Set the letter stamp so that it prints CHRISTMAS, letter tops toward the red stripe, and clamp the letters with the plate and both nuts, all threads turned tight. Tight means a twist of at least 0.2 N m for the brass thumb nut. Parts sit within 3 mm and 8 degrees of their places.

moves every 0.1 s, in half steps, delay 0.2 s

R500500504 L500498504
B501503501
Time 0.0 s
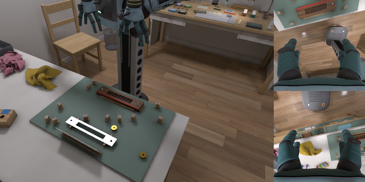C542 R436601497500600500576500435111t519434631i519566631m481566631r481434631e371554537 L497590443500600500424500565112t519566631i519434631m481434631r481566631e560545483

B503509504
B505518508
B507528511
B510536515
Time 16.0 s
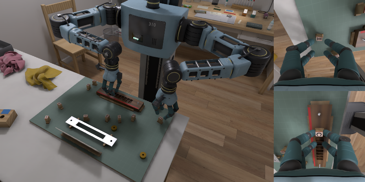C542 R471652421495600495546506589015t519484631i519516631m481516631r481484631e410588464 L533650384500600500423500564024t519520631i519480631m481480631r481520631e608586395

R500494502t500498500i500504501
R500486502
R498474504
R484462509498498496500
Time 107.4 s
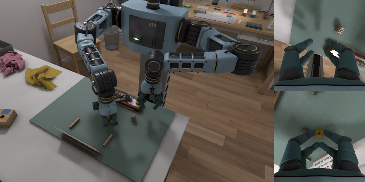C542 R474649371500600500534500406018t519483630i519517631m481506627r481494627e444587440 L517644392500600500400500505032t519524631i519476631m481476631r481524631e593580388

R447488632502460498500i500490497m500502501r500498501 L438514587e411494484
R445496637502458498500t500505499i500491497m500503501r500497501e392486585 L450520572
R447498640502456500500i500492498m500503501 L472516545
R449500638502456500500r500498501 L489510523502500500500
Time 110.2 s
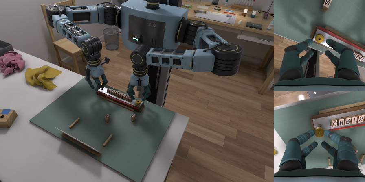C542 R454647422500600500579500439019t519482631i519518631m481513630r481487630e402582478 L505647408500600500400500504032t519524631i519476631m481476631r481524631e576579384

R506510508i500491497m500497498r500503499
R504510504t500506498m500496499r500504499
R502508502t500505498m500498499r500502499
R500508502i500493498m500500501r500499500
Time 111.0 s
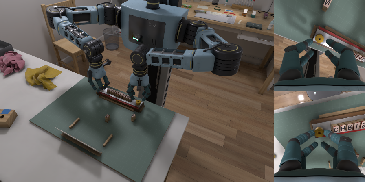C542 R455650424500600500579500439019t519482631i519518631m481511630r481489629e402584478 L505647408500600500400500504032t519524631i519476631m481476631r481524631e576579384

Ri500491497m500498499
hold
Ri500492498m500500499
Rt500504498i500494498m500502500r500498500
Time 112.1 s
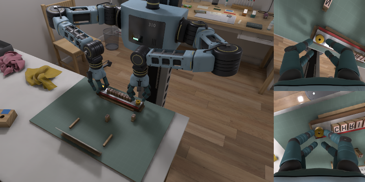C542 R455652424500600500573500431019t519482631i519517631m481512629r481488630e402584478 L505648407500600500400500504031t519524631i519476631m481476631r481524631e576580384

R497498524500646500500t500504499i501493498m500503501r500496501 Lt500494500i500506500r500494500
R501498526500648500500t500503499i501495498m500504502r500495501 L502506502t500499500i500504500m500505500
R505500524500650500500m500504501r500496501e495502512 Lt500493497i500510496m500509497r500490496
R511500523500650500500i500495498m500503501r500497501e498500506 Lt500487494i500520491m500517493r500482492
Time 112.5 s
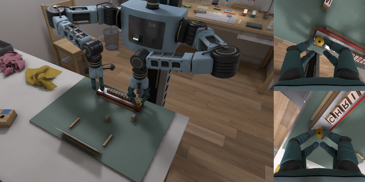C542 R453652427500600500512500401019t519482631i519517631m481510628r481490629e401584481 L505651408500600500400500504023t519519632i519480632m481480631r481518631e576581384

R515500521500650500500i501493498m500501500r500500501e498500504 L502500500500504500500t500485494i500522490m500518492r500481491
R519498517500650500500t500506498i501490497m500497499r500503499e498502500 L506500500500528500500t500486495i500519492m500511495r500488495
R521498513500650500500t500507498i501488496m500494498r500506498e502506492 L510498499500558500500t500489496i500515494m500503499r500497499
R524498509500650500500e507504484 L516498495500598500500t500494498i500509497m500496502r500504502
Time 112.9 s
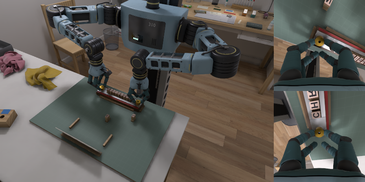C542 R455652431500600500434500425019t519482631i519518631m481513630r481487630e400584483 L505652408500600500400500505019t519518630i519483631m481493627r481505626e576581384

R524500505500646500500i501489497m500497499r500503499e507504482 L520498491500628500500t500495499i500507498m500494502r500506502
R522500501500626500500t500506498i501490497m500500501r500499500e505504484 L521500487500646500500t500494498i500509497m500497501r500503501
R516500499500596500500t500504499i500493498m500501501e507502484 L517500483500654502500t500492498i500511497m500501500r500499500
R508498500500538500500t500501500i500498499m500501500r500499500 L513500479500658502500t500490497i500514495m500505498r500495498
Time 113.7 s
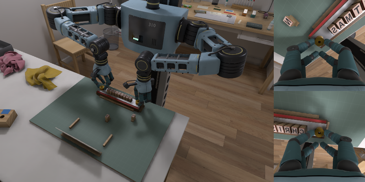C542 R460652432500600500405500530020t519482631i519519631m481509628r481490629e401585480 L509652404500600500480500598020t519518631i519482631m481492627r481506627e582581385

R476496493500346500500t500497500i500503500m500511502r500489502 L487498481500660500500i500515494m500502499r500499499
R479498489500342500500m500509502r500491502e496494510 L483500485500660500500t500491497i500514495m500501500
R483498485500340500500m500506501e500494500 L479500489500658500500t500492497i500513495m500499500r500501500
R487498481500340500500r500497501e502492494 L480498495500640502500
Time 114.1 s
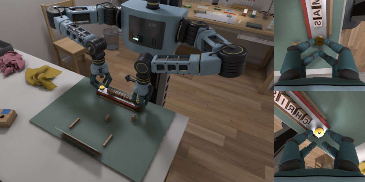C542 R456651432500600500409500459031t519476631i519524631m481517630r481482630e400585482 L508652400500600500563500577020t519518631i519482631m481492627r481506627e581581385

R491498478500340500500e505496488 L484498499500608502500t500494498i500509497
R497498478500340500500e505498486 L494498502500542500500t500498499i500503499m500501500
R503498478500340500500r500499500e509498478 L506498502500476500500t500501500i500499500m500499500r500501500
R509498478500340500500e509498476 L514496505500414500500t500503500i500497500m500497500r500503500
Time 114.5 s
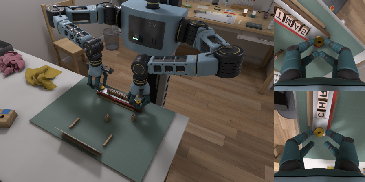C542 R454651429500600500474500403031t519476631i519524631m481522631r481477631e400584482 L505652398500600500600500509020t519518631i519482631m481491627r481507627e579581384

R513500481500340500500e509498476 L520494509500374500500t500505500i500495500m500495500r500505500
R519500483500340500500e509498476 L521496513500352500500t500505500i500495500m500490502r500511502
R521500487500344500500t500506500i500494500m500496501r500505500e511500475 L521496517500344500500t500503500i500497500m500490503r500512503
R520502491500364500500e511500477 L517498521500342500500i500499500m500491503r500511503
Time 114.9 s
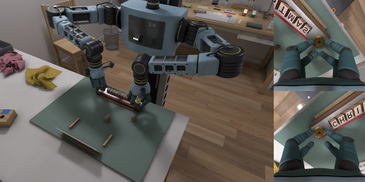C542 R454651425500600500559500419031t519476631i519524631m481523631r481477631e401583479 L507651399500600500592500538026t519521631i519479631m481489627r481509627e580581384

R516504497500390500500t500506500i500494500m500496500r500505500 L511498525500340500500m500494502
R510504499498430500500t500502499i500498499r500501499 L505500526500340500500m500496501r500505502
R506502500t500506498i500492497m500492497r500507498 L501498526500340500500e488496499
Rt500510496i500484494m500485494r500514495 L495498526500340500500
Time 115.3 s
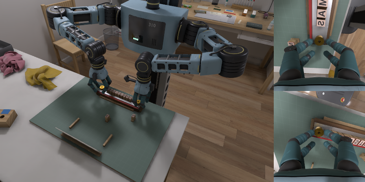C542 R457651423500600500599500485021t519481632i519519631m481519631r481481631e403583475 L509651401500600500530500595032t519524631i519476631m481479630r481521630e582581385

R502500502500496500500t500514494i500478490m500480491r500520491 L491498524500340500500
Rt500514494i500478490r500517492 L485500521500340500500
Rt500514495i500478491m500490496r500510496 L481500517500344500500t500496500i500505500m500504500r500495500e472500497
Rt500513496i500480492m500494498r500507498 L481502513500360500500e474502497
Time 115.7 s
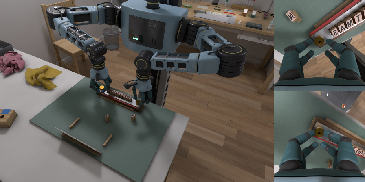C542 R458652423500600500600500501018t519483630i519517631m481507627r481492627e403583475 L509651405500600500444500583032t519524631i519476631m481477631r481523631e581580384

Rt500512496i500481492r500506498 L484504507500382500500t500496500i500505500r500495500e480502497
Ri500482493m500495498r500505498 L490504505500422500500t500496500i500505500m500504500r500496500e482504499
Rt500510497i500484494m500497499r500503499 L496504504500458500500t500498500i500504499r500495499e490502500
Rt500509498i500486496m500499500r500501500 Lt500490497i500516494m500515495r500484494
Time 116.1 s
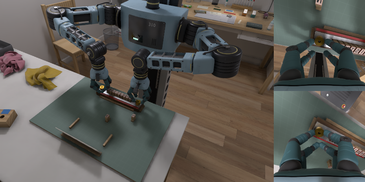C542 R458652423500600500600500501018t519483631i519517631m481506627r481494627e403583475 L506651407500600500402500518024t519520631i519480631m481481631r481519631e577581384

Rt500508498i500488496m500500501r500499500 L500500502t500482493i500528487m500525488r500474487
Rt500507498i500489497m500501501 Lt500481491i500529485m500525486r500475486
Rt500506498i500491497m500503501r500497501 Lt500482493i500527487m500516492r500485492
Rt500504499i500493498m500505502r500495502 Lt500485494i500523490m500511495r500490495
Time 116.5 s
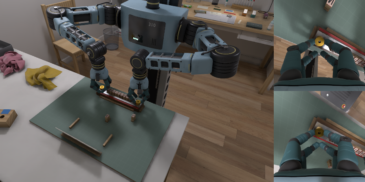C542 R458652423500600500600500501018t519483631i519517631m481507627r481493628e403583475 L505652408500600500400500500020t519518631i519483631m481488629r481510629e576581384

R500500502500504500500t500503499i500495499m500506502r500494502 L502498502500504500500t500487496i500521492m500508497r500492497
R496500502500526500500r500495502 L506498500500530500500t500488496i500519492m500507497r500493497
R492500504500554500500 L512498499500562500500t500489497i500518493m500505498r500494498
R486500505500594500500t500504499i500493498m500500499r500501500 L516500497500602500500t500490497i500516494m500504499r500496499
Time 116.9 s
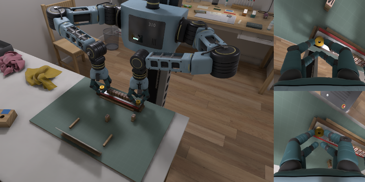C542 R458652423500600500600500501019t519482631i519518631m481511629r481489629e403583475 L505652408500600500400500500018t519517630i519483631m481494627r481505627e575581384

R484500509500626500500t500505498i500491497m500498499r500502499e493500516 L520500493500630500500t500492497i500514495m500502499r500498499
R481500515500646500500r500503499 L521500487500648500500t500493498i500512496m500501500r500499500e524496503
R483500519500656500500m500498499 L519500483500656500500t500494498i500510496m500499500r500501500e524494503
R487500523500658500500t500507498i500490496m500497499r500503499 L513500481500660500500t500495499i500509498m500498501r500502501e518492503
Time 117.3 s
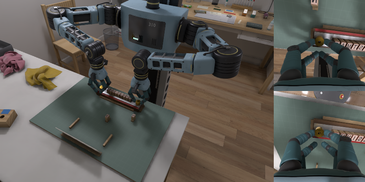C542 R456652423500600500595500468019t519482631i519518631m481513629r481487630e402584476 L506652407500600500407500536018t519517631i519483631m481493628r481506627e578581384

R493500526500660500500i500488496m500496499r500504499 L509500478500660500500i500508498r500502501
R497500526500660500500t500507498 L503500476500660500500m500498501r500502501
R503498526500660500500r500502499 L499500476500660500500
R507498524500660500500t500506498i500490496m500501500r500500499e495502512 L493500478500660500500t499496499i500507498m500497501r500503501
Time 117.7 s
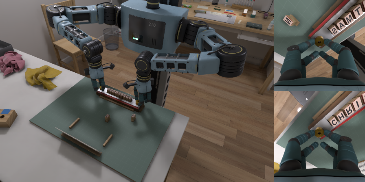C542 R454652426500600500527500404018t519483631i519518631m481510628r481490629e401584480 L509652404500600500477500597019t519518631i519482631m481491628r481507628e581580385

R513500523500660500500t500505499i500491497m500502501r500498500 L489500479500660500500t499497499i500506498m500497501r500503501
R517500519500660500500t500504499i500492497m500503501r500497501 L483498483500660500500i500505498m500497501r500503501e484496497
R521500517500660500500t500505499 L481498489500658500500e480496497
R523500511500660500500 L480500493500642500500t500497499i500506498m500499500e480494497
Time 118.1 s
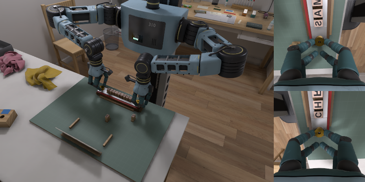C542 R454652430500600499442500419018t518483631i519517631m481509628r481492628e400584483 L508652400500600500561500579019t519518631i519482631m481489629r481510629e582581385

R526500507500656500500 L484500497500614500500i500505499m500501500r500499500e484502497
R524500503500636500500 L494498500500548500500t500499500i500502500m500501500r500499500e490498500
R518498501500606500500t500504499i500494498 L504498502500478500500t500501500i500499500m500499500r500501500
R508498500500546500500t500501500i500498500 L514496505498414500500t500504500i500497500m500496500r500504500
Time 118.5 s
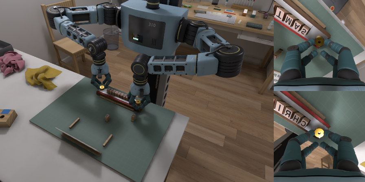C542 R458652432500600500400500494019t518482631i519517631m481510629r481489629e400585481 L505652398500600500599500510020t518518631i519482631m481487630r481511630e579580384

R498498502500482500500t500499500i500501500m500501500r500499500 L520496509498374500500t500506500i500495500m500494500r500506500
R488496503500420500500t500496500i500503500m500503500r500497500e493494514 L521494515498354500500t500506500i500494500m500491501r500510501
R480496503500378500500t500495499i500505499m500506500r500494500e493494518 L521496519500344500500t500503500i500497500r500509501
R478496499500356500500t500494499i500506499m500509501r500491501e495488514 L517498523500342500500m500494501r500507501
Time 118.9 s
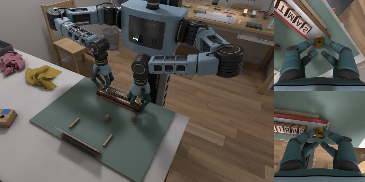C542 R460652432500600500406500533020t518482631i519518631m481510629r481489629e401586480 L506652398500600500596500529024t518520631i519480632m481486630r481512630e580580384

R476496495500346500500t500497500i500503500m500509502r500491502 L511498523500340500500t500499500
R481498489500342500500m500507502r500493502 L505498526500340500500
R483498485500340500500m500505501r500495501 L501500526500340500500r500502500
R487498481500340500500 L495500526500340500500e484498499
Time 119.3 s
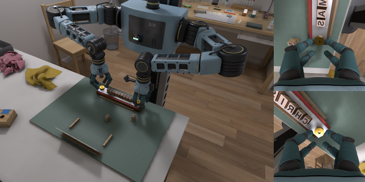C542 R457651432500600500405500470030t518477631i519523631m481517629r481483629e400584482 L509651401500600500540500591032t518524631i519476632m481478631r481521631e582580385

R491498478500340500500e505496488 L491500524500340500500
R497500478500340500500e509494480 L485498519498340500500
R501500476500340500500e507492480 L481498517498344500500t500495500i500506499m500505500r500496500
R509500478500340500500e509496476 L481502513500358500500
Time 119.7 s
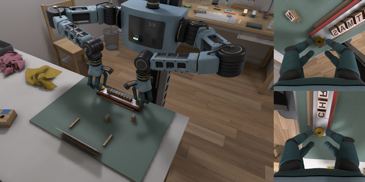C542 R454651429500600500474500403031t518476631i519524631m481523631r481477631e400585482 L509651405500600500444500583031t518524631i519476632m481477631r481523631e580580384

R513498479500340500500e511496473 L484504509500382500500t500495500i500506499
R519498483498340500500e511498475 L490504505500422500500t500496500i500504500m500504500r500496500
R521498487498344500500t500505500i500495500m500496500r500504500e511498477 L496504504500458500500t500499500i500501500m500501500r500499500
R520502493498364500500 L500502502t500491496i500514495m500513495r500487495
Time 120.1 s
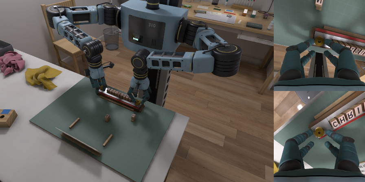C542 R454651425500600500550500413031t518476631i519524631m481523631r481477631e401584479 L506651407500600500403500525023t518520631i519480631m481481631r481521631e576580384

R518504497500390500500t500505500i500495500 Lt500483492i500526488m500524488r500476489
R512504499500430502500t500504500i500495500m500496500r500504500 Lt500481491i500528486m500526486r500474487
Rt500501500i500499500m500499500r500501500 Lt500482493i500525488m500516492r500484493
R504500500500486500500t500510496i500485494m500487495r500513495 Lt500485494i500523490m500510496r500490496
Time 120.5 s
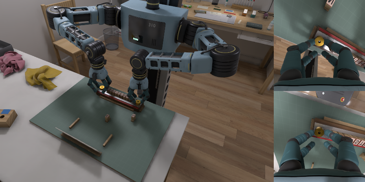C542 R457651423500600500599500485022t518481631i519520631m481520631r481480631e403584475 L505652408500600500400500499018t518517630i519483630m481492627r481510627e575580384

R502500502t500518492i500473487m500476489r500525489 Lt500486495i500521491m500508497r500492497
Rt500520491i500470485m500473487r500527487 Lt500487495i500519492m500507497r500494497
Ri500471486m500482491r500517491 Lt500489496i500517493m500505498r500495498
Rt500516494i500474488m500489495r500511495 Lt500490497i500516494m500503499r500497499
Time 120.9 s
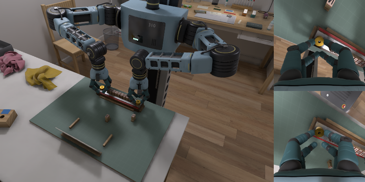C542 R458652423500600500600500501019t518483630i519518631m481509627r481491627e403584475 L505652408500600500400500499017t518517630i519483630m481495627r481506627e575580384

R500498502500514500500t500514495i500477491m500492497r500508497 L504498500500516500500t500491497i500514495m500502499r500498499
R496498502500538500500t500513495i500479491m500493497r500506497 L508498500500546500500i500513495m500502499r500499499
R490498503500574502500t500512496i500480492m500495498r500505498 L514498499500584502500t500491498i500512496m500501500r500499500
R484498507500612502500t500511496i500482493m500496498r500504498e491498516 L518498495500618502500t500492498r500499500
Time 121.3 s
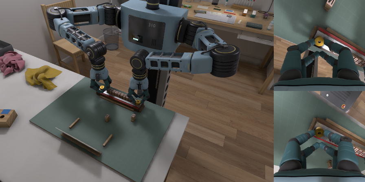C542 R458652423500600500600500499018t518483630i519517631m481506626r481494626e403584475 L505652408500600500400500501018t518517630i519483631m481494627r481507627e575580384

R481498511500638500500t500510497i500484494m500497499r500503499e491498520 L521498489500642502500r500499500
R481500517498652500500i500485494m500498499r500502499e489500525 L519500485498652500500t500493498i500511496m500499500r500501500
R485500521500658500500t501509498i500485495m500499500r500501500e489500525 L517500483498658500500t500494498i500509497m500497501r500503501
R489500523500660500500i500486495e493502520 L511500479498660500500t500496498i500507497m500496501r500504501
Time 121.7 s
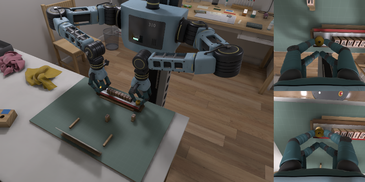C542 R456652424500600500586500450018t518483630i519517631m481506627r481494627e402584477 L507652407500600500416499554018t518517631i519483631m481494628r481508628e579580384

R495500526500660500500t501508498i500487496m500501500r500499500e493502518 L505498476500660500500t500496499i500506498m500496501r500504501
R499500526500660500500t500507497i500489496m500502500r500498500e493504518 L501498476500660500500i500507498
R505500526500660500500t500506498i500491497m500503501r500497501e493504516 L495500478500660500500t500494498i500511496m500502499r500498499
R511500525500660500500t500505499i500492498m500504502r500496502e496506510 L489500479500660500500t500491497i500514495m500506498r500494498
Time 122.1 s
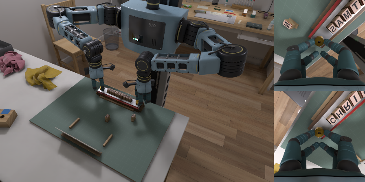C542 R454652427500600500516500401018t519483631i519518631m481507627r481493627e401584481 L509652403500600500488500599019t518517631i519482631m481491628r481511628e582580385

R515498521500660500500t500506498i500490497m500501501r500499501e498504504 L485498483500660500500
R519500517500660500500t500508498i500488496m500498500r500502500e502504494 L481498487500660500500
R521500513500660500500t500507498i500489496m500498499r500502499e505504488 L480498491500650500500t500493498i500512496m500501500r500499500
R524500509500660500500i500490497m500500499r500500499e503504488 L480500497500632500500i500511496m500499500r500501500
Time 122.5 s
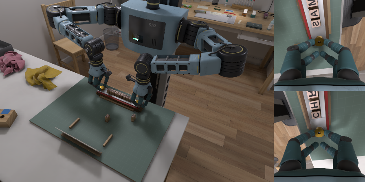C542 R454652430500600500442500419019t519482631i519518631m481510628r481490628e400585483 L509652400500600500562500579018t518517631i519482631m481493628r481509628e581580385

R524500505500648500500t500506498i500492497m500502500r500498500e505504484 L488498499t500497499i500506498
R520500501500626500500t500505498i500493497m500504501r500496501 L498498502500514500500t500499500i500499500m500501500r500499500
R514498501500576500500t500502499i500496499m500501501r500499501 L510496504498444500500t500502500i500498500m500498500r500502500
R504498502500514500500t500500501i500499500m500498500r500502500 L518496507498392500500t500504500i500496500m500496500r500504500
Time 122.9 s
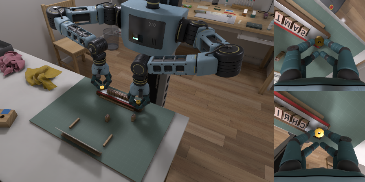C542 R458652432500600500400500494018t518482631i519517631m481509628r481491628e401585481 L505652398500600500599500510018t518517631i519483631m481493628r481509628e578580384

R492496504500450500500t500498500i500502500m500500499r500500499 L521494511500362500500t500506499i500494500m500489501r500509501
R484496503500398500500t500496500i500504500m500503500r500497500 L521496515500348500500t500505500m500488503r500510503e518496503
R480496501500364500500t500494499i500506500m500509501r500491501 L517496519500342500500t500502500i500498500m500489503r500510503e512496503
R476496497500348500500i500506500m500510502r500490502 L513498523500340500500m500492502r500507502e506494502
